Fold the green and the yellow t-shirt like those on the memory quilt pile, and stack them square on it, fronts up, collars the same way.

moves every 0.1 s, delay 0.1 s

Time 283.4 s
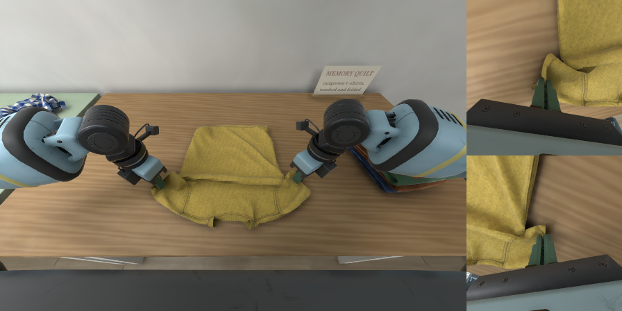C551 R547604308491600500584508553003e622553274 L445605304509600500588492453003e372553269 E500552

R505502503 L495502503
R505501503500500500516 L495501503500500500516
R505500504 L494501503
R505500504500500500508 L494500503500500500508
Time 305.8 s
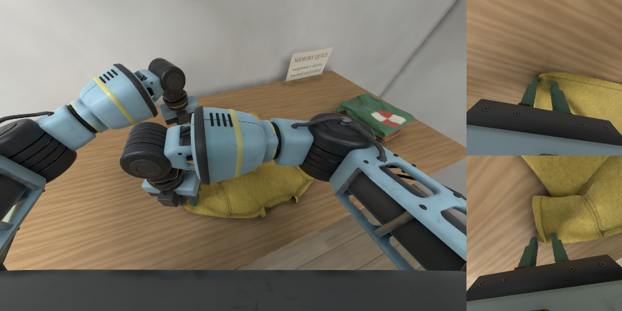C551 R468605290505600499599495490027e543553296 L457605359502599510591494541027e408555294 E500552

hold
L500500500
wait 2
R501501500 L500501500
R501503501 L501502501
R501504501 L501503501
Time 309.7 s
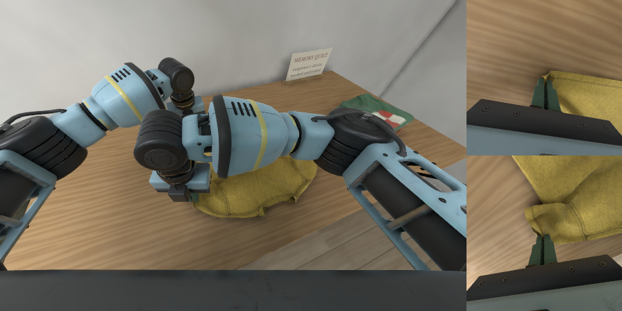C551 R474596291499600500600501501003e551550298 L461603361497599512593499536004e413553296 E500552

R510480504498494503500 L505491502501500503500
R512481505499494503500 L505492502501500503500
R514483506499494504500 L506492502501500503500
R515483505499493504500 L507492503501500503500
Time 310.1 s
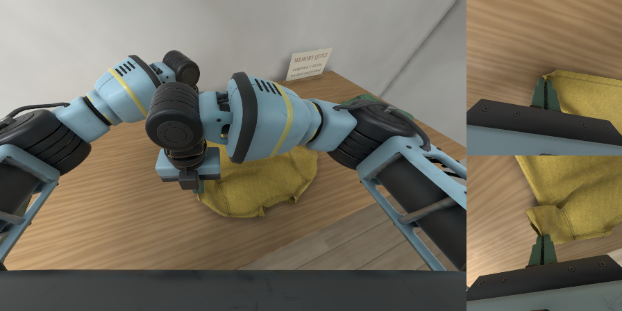C551 R478588293495600498599505509003e556548299 L463600362493599513593502536004e416552297 E500552

R516485506499494503500 L507493503501500503500
R517486507499494503500 L508494502501500503500
R518488507499494503500e523495500 L507495503501499503500
R519490507499494503500 L508495504501499503500
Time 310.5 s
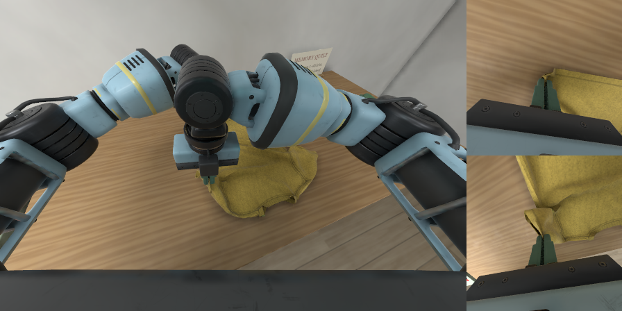C551 R485582296490599496598511518003e565547299 L466597363489598514593505536004e420549298 E500552

R520491508499494504500 L509496503501500503500
R520492508499494504500 L509496503501500503500
R520495507500494503500 L509498503501500503500
R521497508500494503500 L509498504501500503500
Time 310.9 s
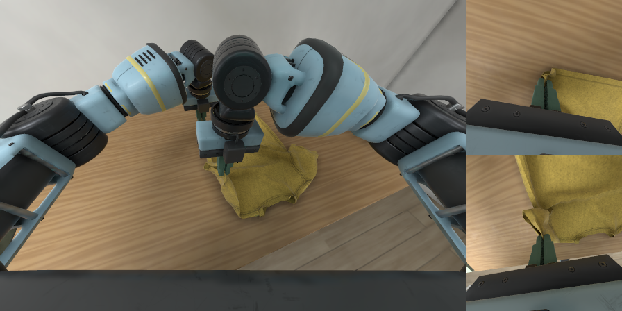C551 R495577299484599494595517528003e578546298 L470594365484597516592509537004e427547299 E500552

R521499508500493504500 L508499504501500503500
R521501508500493504500 L509500503501500503500
R521503508499494503500 L509502503501500503500
R520504508499494503500 L509502503501500503500
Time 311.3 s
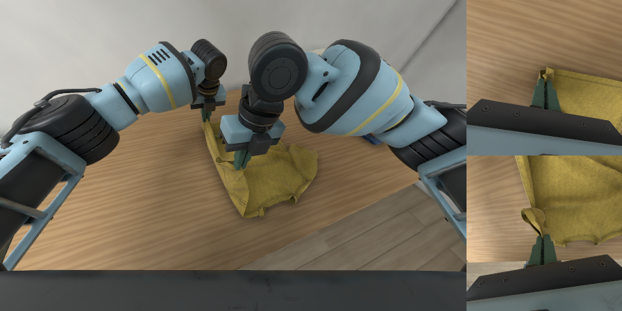C551 R504578303479597491590522537003e588549295 L474594366480596517592513537004e433546300 E500552

R519506508500494504500 L508502503501500503500
R519508507500494504500 L508503503501500503500
R518509507501494504500 L508504503501500503500
R517511506501494504500 L507505503501500503500
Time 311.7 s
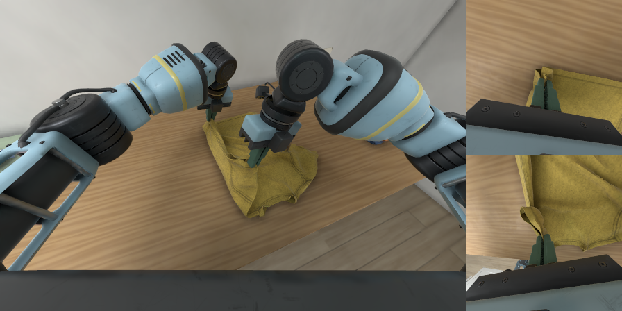C551 R513581306474596490585527545003e597553291 L478596367475595519591516538004e440546300 E500552

R516513506500495504500 L506505503501500503500
R514514505500495504500 L506506502501500503500
R513515505501494503500e516507489 L505507502501500503500
R512516505501494504500 L505507502501500503500
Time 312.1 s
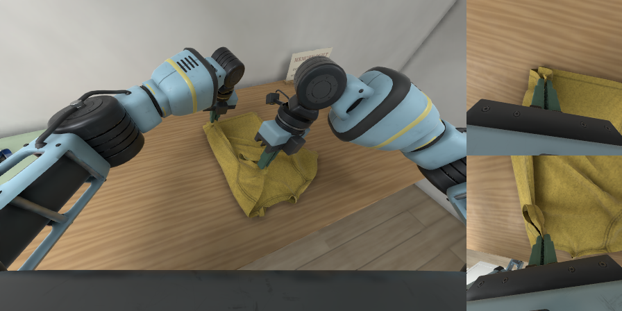C551 R518586308470595488580532551003e603557287 L480598368472594520591519538004e444547299 E500552

R511517504500494504500 L504507502501499503500
R509519503501494504500 L504508501501500503500
R507519503501494504500 L503508501501500503500
R505519502501495504500 L502508501501500503500
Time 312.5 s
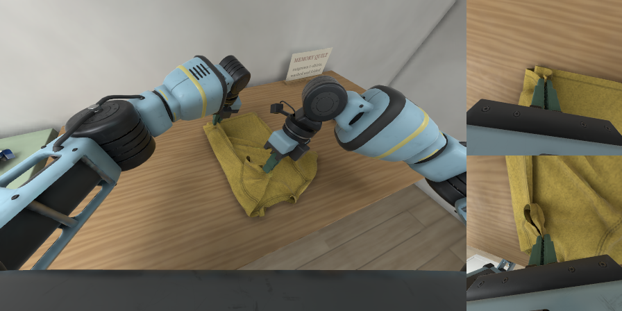C551 R523595310465593486572536560003e609563282 L482602369467592521589523538004e450549299 E500552

R504518501501495504500 L501508500501500502500
R503516501501496503500 L501507500501500502500
R501511501501497502500 L500505500
R500506500500498501500 L500503500500500501500
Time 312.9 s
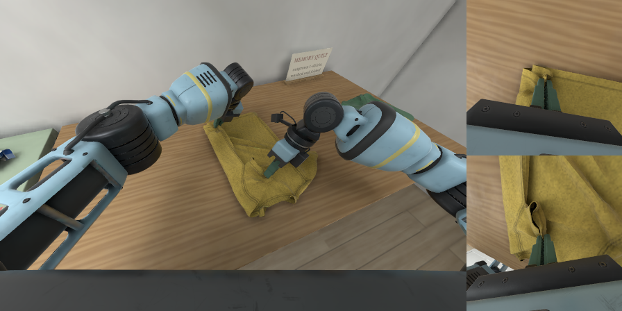C551 R524602311461591485566538565003e610566279 L482605369465591522589525539004e452550298 E500552

R500503499
hold
hold
hold
R502499502500500500511 L502499501500500500510
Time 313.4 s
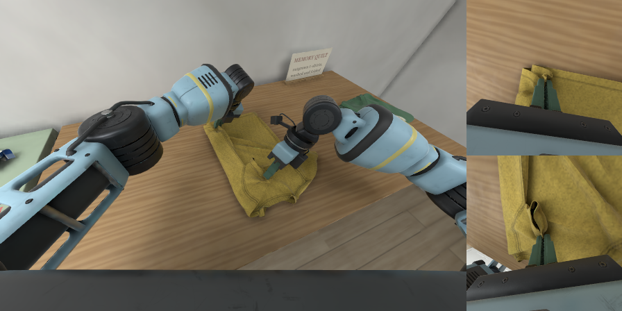C551 R524602310461591485565539565003e610567279 L482605369464591522589526539004e453550298 E500552

R504497504500500500521 L505498502500500500520
R505497504 L507497502
R504497503500500501506 L507497502500500500507
R503496503 L505496502
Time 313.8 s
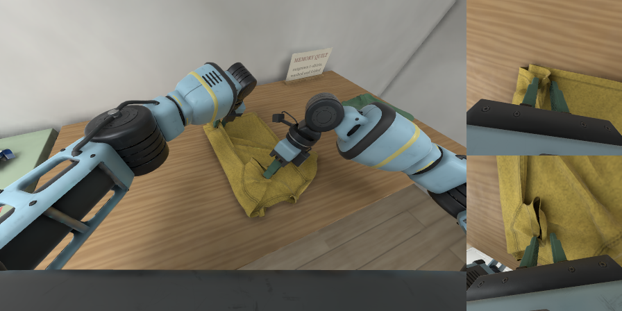C551 R526601312461591484565539565028e611566279 L484604370464591522589526539028e457549297 E500552

R503494503500500500500 L504494501
R503490503500501499500 L502491500
R504486505500502499500 L503486497
R507480509500504498500 L504479493499500499500
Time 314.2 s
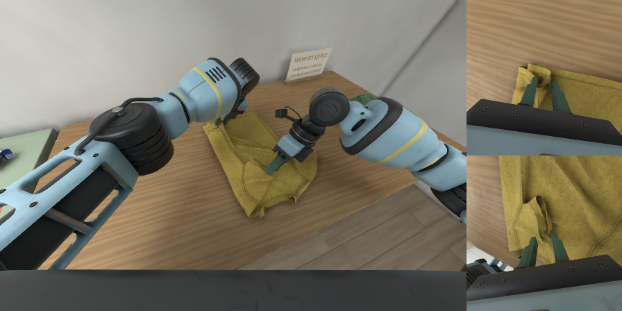C551 R527598313461591485566539564028e611565279 L486601370464591522589526539028e459548297 E500552

R510476513500507498500 L506476489499501499500e487485504
R513480517500511497500 L506481484498501498500
R516488519500513496500 L506487480497502497500
R518493522500514495500 L506491477497502497500
